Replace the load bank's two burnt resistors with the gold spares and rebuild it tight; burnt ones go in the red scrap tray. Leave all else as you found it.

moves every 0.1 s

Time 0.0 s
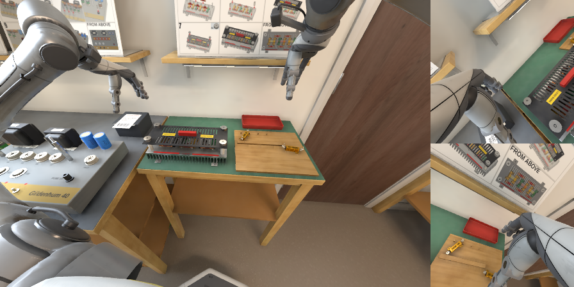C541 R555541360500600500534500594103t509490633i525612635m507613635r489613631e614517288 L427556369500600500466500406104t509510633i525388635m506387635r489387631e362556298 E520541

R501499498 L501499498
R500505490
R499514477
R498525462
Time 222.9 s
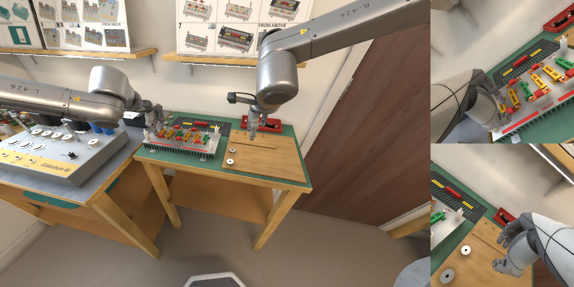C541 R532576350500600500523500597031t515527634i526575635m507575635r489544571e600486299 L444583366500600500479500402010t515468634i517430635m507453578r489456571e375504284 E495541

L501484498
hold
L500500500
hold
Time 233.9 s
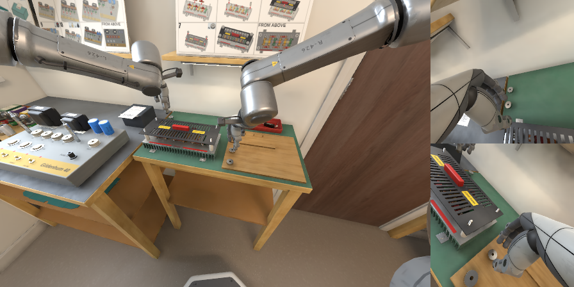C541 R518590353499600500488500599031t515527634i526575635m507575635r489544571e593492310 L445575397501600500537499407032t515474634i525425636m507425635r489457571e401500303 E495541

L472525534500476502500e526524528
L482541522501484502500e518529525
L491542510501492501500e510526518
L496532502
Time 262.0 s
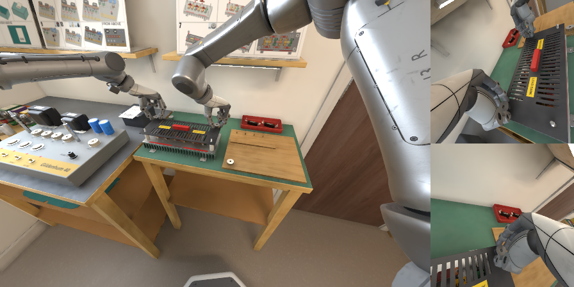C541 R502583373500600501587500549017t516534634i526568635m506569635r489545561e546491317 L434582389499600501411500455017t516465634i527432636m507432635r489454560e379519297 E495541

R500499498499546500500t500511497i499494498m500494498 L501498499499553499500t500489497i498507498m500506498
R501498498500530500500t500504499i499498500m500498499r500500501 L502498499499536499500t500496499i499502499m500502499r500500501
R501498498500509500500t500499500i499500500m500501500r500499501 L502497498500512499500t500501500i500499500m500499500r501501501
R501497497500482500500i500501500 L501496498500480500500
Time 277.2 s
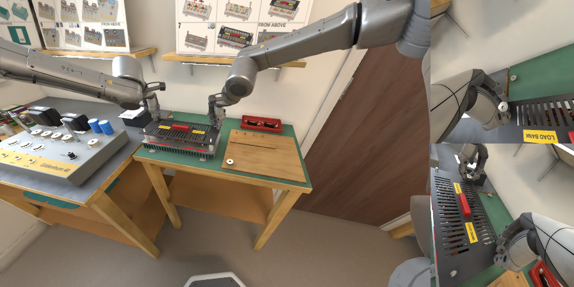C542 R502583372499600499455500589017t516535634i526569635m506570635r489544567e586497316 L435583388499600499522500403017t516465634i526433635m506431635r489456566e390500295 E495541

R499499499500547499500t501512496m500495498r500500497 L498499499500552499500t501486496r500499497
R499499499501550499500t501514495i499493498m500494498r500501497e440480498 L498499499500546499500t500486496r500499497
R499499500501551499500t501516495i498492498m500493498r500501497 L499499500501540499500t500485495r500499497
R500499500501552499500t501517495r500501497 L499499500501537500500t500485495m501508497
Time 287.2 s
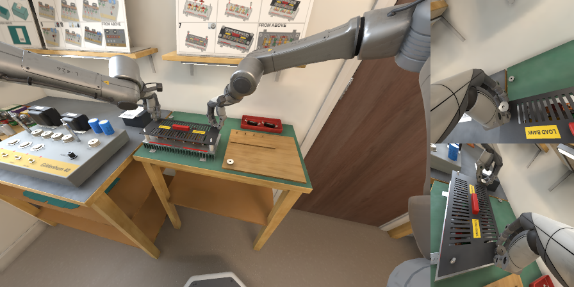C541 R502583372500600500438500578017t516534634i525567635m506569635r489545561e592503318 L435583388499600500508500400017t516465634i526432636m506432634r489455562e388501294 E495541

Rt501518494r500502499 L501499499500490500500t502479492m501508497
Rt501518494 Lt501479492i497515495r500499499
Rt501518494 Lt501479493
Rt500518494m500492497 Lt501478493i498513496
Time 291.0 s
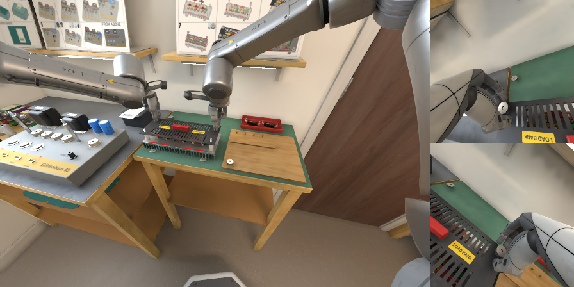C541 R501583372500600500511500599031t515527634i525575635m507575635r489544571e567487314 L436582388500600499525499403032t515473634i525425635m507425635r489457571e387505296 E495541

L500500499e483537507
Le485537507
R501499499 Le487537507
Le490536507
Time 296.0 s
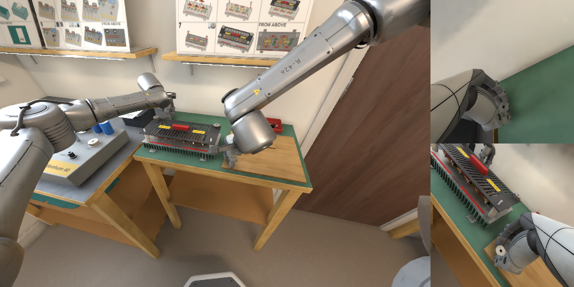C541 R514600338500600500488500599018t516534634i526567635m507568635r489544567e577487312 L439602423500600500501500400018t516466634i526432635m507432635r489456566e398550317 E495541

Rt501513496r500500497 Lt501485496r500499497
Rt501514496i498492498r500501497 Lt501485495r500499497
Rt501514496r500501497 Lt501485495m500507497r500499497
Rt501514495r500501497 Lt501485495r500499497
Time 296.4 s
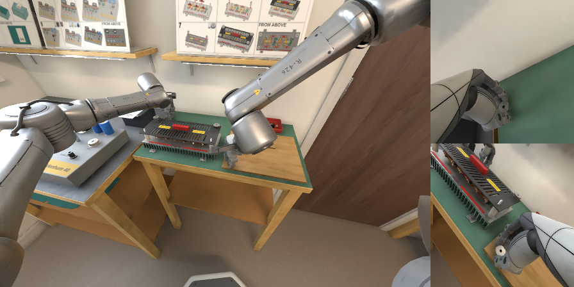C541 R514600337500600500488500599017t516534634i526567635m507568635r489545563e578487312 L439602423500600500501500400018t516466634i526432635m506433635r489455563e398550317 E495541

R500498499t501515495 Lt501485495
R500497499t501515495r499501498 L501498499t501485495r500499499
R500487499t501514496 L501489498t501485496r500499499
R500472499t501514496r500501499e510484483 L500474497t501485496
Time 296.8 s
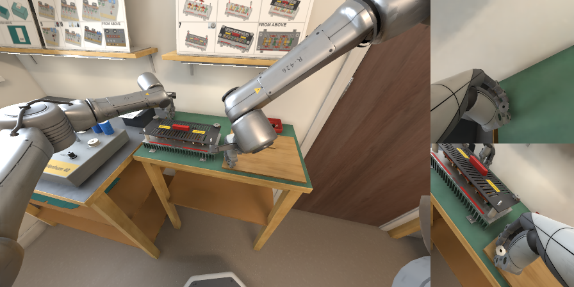C542 R514599337500600500488500599017t516534633i526568635m507568635r489546561e578486310 L439602423500600500501500400018t516466634i526432635m506433635r489454561e398549317 E495541

R499456500500497500500t501514496e518478473 L498457490t501485496
R495443502500493500500t501514496e526479469 L495446477t501485495
R487447508500485500500t500514496i499492497e527491479 L493448463500496500500t501485495
R478466516500475500500t500515496e521508498 L491456453500490500500t501485495
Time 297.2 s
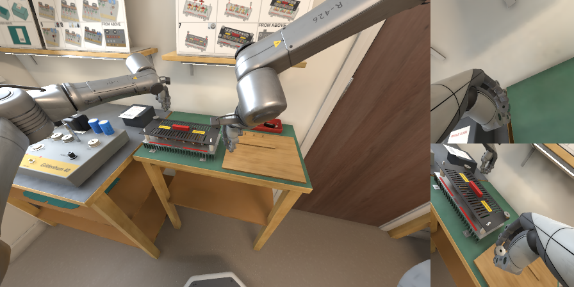C541 R511578339500600500478500598017t516534634i526567635m507568635r489546560e587478299 L437583415500600501503501400018t516466634i526432635m506433635r489454560e390539313 E495541

R472487523499468500500t500515495e515522516 L490470448499482500500t501485495
R471497525499465501500t500515496e511531526 L491486446499474500500t500485496
R475500521500469501500t500515496 L492496445499468500500t500485496
R481500515501476502500t500515496 L493499444499466500500t500485496
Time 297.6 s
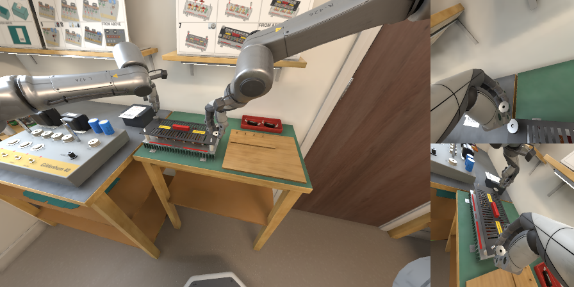C541 R501575347501600499441501581017t516534634i526567635m507568635r489546560e592487306 L434575396500600501530501405018t516467634i526432635m506433635r489454560e380532303 E495541

R488500508501485502500t500515495 L493498445498466500500t500485495
R495501503500493501500t500515495 L493498447498467500500t500485495e499490496
R499501500t500515495 L494499454498471501500t500485495e502486497
Rt500515496 L495499464498477501500t500485495e503483497
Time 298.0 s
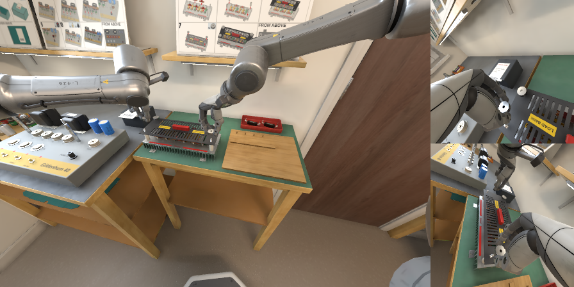C541 R497575351500600500427501569017t516534634i526567635m507568635r489546560e593493310 L431575374500600501570501428018t516466634i526432635m506433635r489454560e377528299 E495541

Rt500515496 L497499477498485501500t500485496e504486499
Rt500515495 Lt500485496e504492501
Rt500515495 L500500497t500485496
Rt500515495 Lt500485495
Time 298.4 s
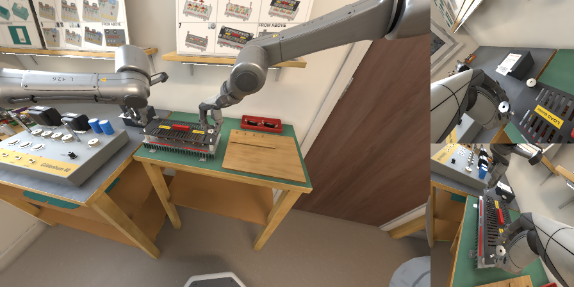C541 R497575351500600499427501569017t516534634i526567635m507568635r489546560e593493310 L430575367499600500581500442018t516467634i526432635m506433635r489454560e378524299 E495541

Rt500515495 Lt500485495i498509497
Rt500515496 Lt500485495
Rt500515496 Lt500485496
Rt500515496 L502499498t500485496m500506498
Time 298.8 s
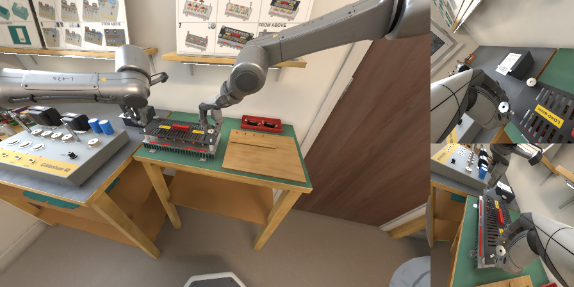C541 R497575351500600499427500569017t516534634i526567635m507568635r489546560e593493310 L430575367499600500581500441018t516467634i525432635m506433635r489454560e378524299 E495541

R500499498t500515495 Lt500484496i499508498
Rt500515495 Lt500484495
Rt500515495 Lt500484495
Rt500515495 Lt500485495m500507497
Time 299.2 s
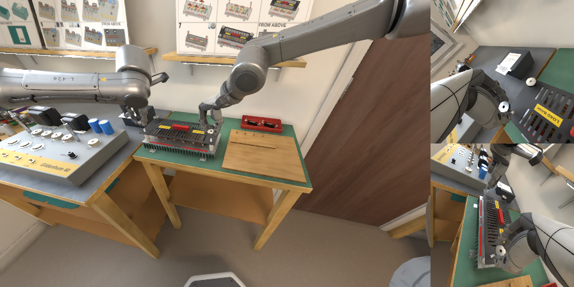C541 R497575351500600499428500569017t516534634i526567635m507568635r489546560e593493310 L430575366499600500581500441018t516466634i526432635m507432635r489454560e378523299 E495541

R501500499t500515495 Lt500485495
R501505500t500515495 L500504500t499485495e501500501
R501510500t500515496 L500509500t499485495e501499501
R500511500t500515496m499493497 L500510499t499485495e502498501
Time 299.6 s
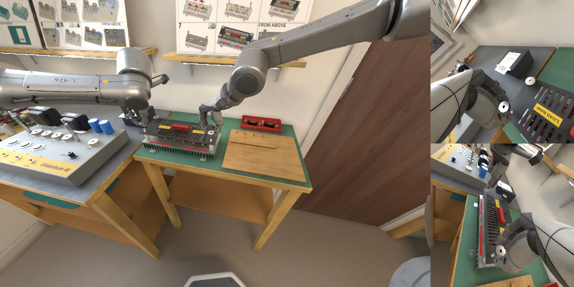C541 R497577351500600499428501569017t516534634i526567635m507568635r489546560e593493311 L430577367499600499581500441018t516466634i526432635m507433635r489454560e378523299 E495541

R500508499t500515496 L501506499t499485495e502497501
R500504498t500515495 L501502499t499485495e502498501
Rt500515495 Lt499485495
Rt500515495 Lt499485495
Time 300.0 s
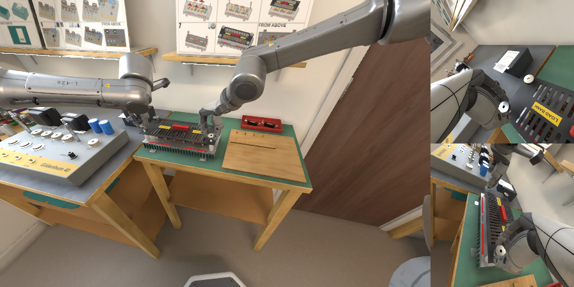C541 R497579351500600499428501569017t516534634i526567635m506568635r489546560e592494312 L430579367499600500581500441018t516466634i526432635m507433635r489454560e379522299 E495541

Rt500515496 L500499499t499485495
Rt500515496 Lt499485495
Rt500515496 Lt499485496
R501499500t500515495 Lt499485496
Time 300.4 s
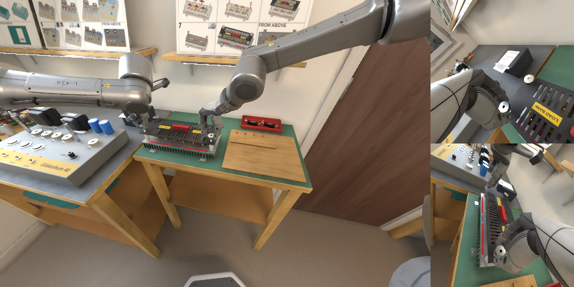C541 R497579351500600499427501569017t516534634i526567635m506568635r489546560e592494312 L430579367499600500581500441018t516467634i526432635m507433635r489454560e379522298 E495541

Rt499515495 Lt499485496i498509497
Rt499515495 Lt499485495
Rt499515495 Lt499485495i499509497
Rt499515496 Lt499485495
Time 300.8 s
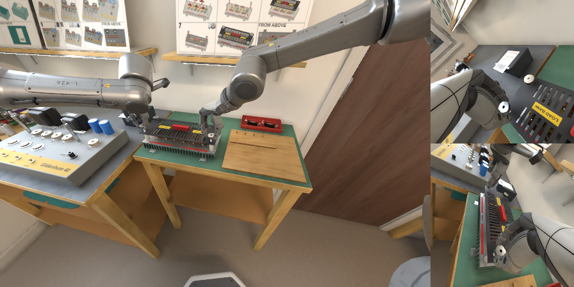C541 R497579351500600499427501569017t516534634i526567635m506568635r489546560e592494312 L430579367499600500581500441018t516467634i526432635m507433635r489454560e379522298 E495541

Rt499515496 Lt499485496
Rt499515496 L501500499t499485496
R500500499t499515495 Lt499487496i498507498m500505498
R500501499t499515495 L501501499t498489497i499505499m500504499
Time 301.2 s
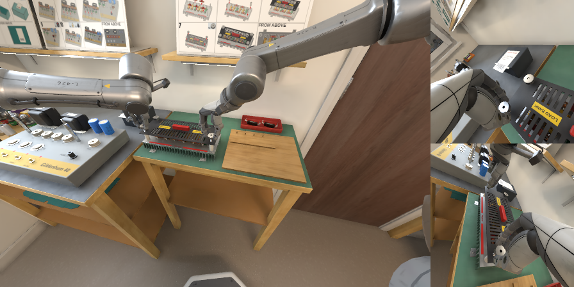C541 R497579351500600499427500569017t516534634i526567635m506568635r489546560e592494312 L430579367499600500581500441018t516467634i526433635m507433635r489454560e379522299 E495541

R500503499t499515495 L500502498t498489497
R500503498t499515495 L500503498t498489497i499506498
R501504498t499515495 L500503499t498490497
R501505499t499515495 L501504499t498489497m500505498
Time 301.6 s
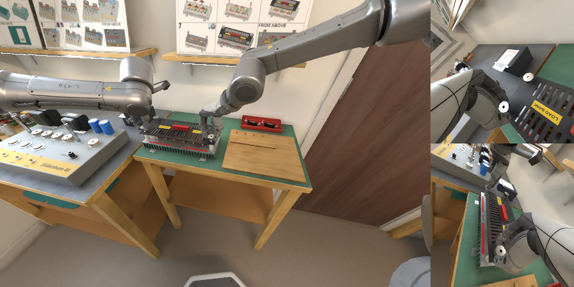C541 R497581351500600499427501569017t516534634i526567635m506568634r489546560e592494312 L430581367499600499581500441019t516467634i526432635m507432635r489454560e379523299 E495541

Rt499515495 Lt498489497
Rt499515495 L501499499t498489497
Rt499515495m500494498 Lt498489497
Rt499515495 Lt498489497
Rt498515495 Lt498489497
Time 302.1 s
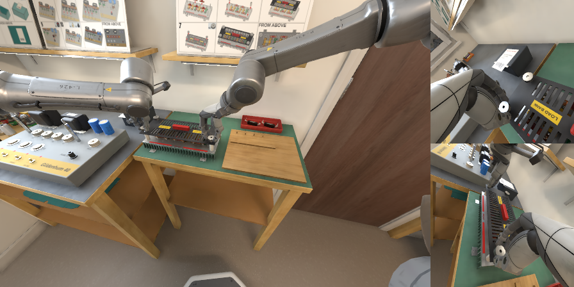C541 R497582351500600499427501569017t516533634i526567635m506567634r489546560e591495313 L430581367499600500581500441019t516467634i526432635m507432635r489454560e379523299 E495541

R500499499500503500500t498515495 L501499499500504500500t498489497
R500501499500516500500t498515495 L501501499500523500500t498489497
R501502499500532500500t498515495e459467490 L500503499500544499500t498489497
R500502498501546499500t498516495m500495498 L499502498500556499500t498489497i499507498m500507497
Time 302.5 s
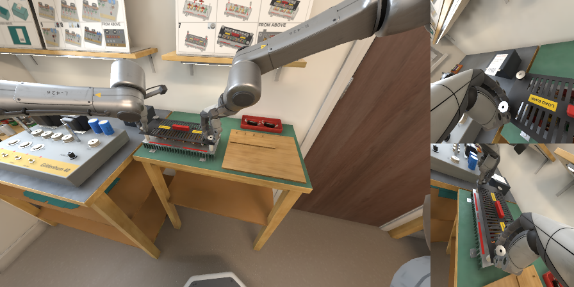C542 R496582351500600499438501579017t516533633i526567635m506567634r489546560e584488310 L430582367499600499567500426018t516466634i526432635m507432636r489454560e372525293 E495541

R500502499501554499500t498515495 L499501498500559499500t499487496i499508498m500507497e467507460
R501501500501557499500t498515496 L500502499500558499500t499486495i498509497m500508497
R502501499500558499500t498515495e434491496 L500501499500557499500t499485495
R502502499500559499500t498515495i499493498 L500501499501553498500t499486496
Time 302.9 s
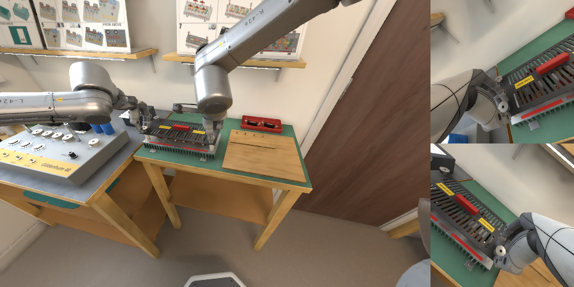C541 R497582351499600499519501598017t516533633i526567635m506567634r489546560e559478307 L430582367498600499482499402018t516466634i525432635m507432635r489454560e362527279 E495541

R502501499500559499500t498516495 L501501499500549498500t499486496i499508498
R502501499500559499500t498516496e451513506 L501501500500545499500t499486496
R502502498499559499500t498516496 L501501500500544500500t498486496
R501501498499558500500t498516496i498494499 L501501500499547499500t499485496
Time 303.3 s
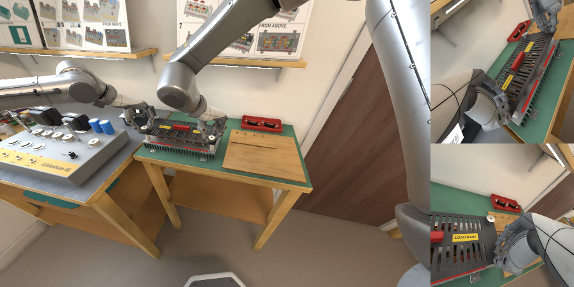C541 R497582351499600501580500560017t516533634i526566635m506567634r489546560e540482308 L430582367499600501430500428018t516467634i526432635m507433635r489454560e362527279 E495541

R501502498499554500500t498512497i498496499m500496499e482529521 L501501500499547499500t499489497i499506498m499505498
R500500498499535500500t499504499i499498500m500499500 L502499499499532499500t500496499i500502499m500502499
R500499498499511499500t500499500i500499500m500500499e498512509 L501498498499510500500t500501500i500499500m500499500
R500498497500481500500i501500500m500500499 L501498498499482500500
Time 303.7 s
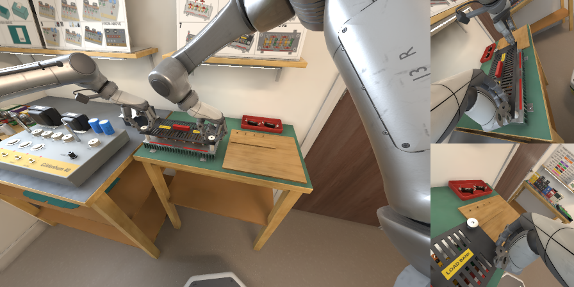C542 R497582351500600501600500504019t516532634i526568636m506568635r489546560e536489313 L430582367500600501404501472020t515468634i526432635m507432635r489454560e365531285 E495541

R500498497499456500500t500499500i500500499m500500499 L501498498499461501500i500499500m500499500e491484479
R501497497500444500500t500499500i500501499m500501500 L502497497500453500500t500501500i500499500m500499500
R501497498500442500500t500497499i500502499m500503500e532483491 L502497497501454500500t500502500i500498500m500497500
R501499499500441501500 L502499498501455500500t500502500i499497500
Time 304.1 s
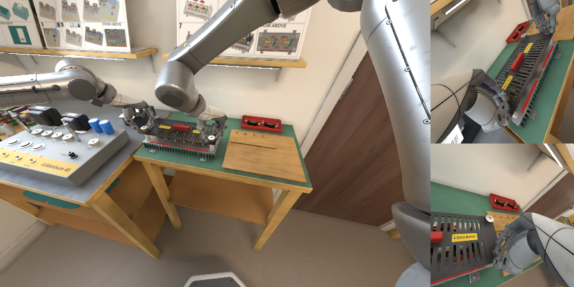C541 R497582351500600500574500567023t515530634i527570635m506570634r489546560e545482310 L430582367499600500435500424024t515469634i526430635m507429635r489454560e361525277 E495541

R501500499500441500500t500499500m500501500e548493497 L502500499500453500500i500498500
R502500499500441500500 L503500499500449500500r500500501
R502499499500441501500t500500501i500501501m500500501r500499503e561508503 L503499499501445500500
R502500499499442501500m500501501r500498505 L502500500501442501500m500499500r500501503
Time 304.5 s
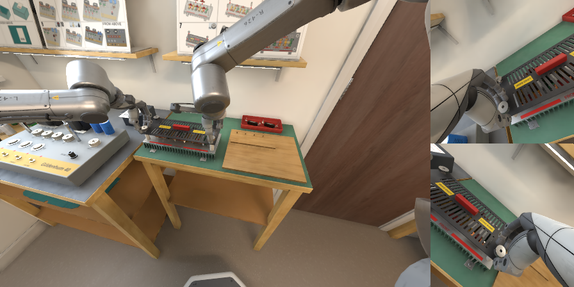C541 R497582351500600500500500600025t515529634i527571635m506571634r489546561e567481309 L430582366500600499500499400026t515470634i526428635m507428635r489454561e364524280 E495541

R503501499500444501500t500501500i499500500m501501501r500497511 L502500500501441501500t500499500i500501500m500502500r500503511e531495541
R503501500500449501500t501504500i499496500 L501501501500440501500t501496500i500504500m500505500
R502501500500457501500t501505500i499495500 L501500500500444502500
R501500500500474502500 L501500499500464502500t501496500i500504500m499500500e529495528
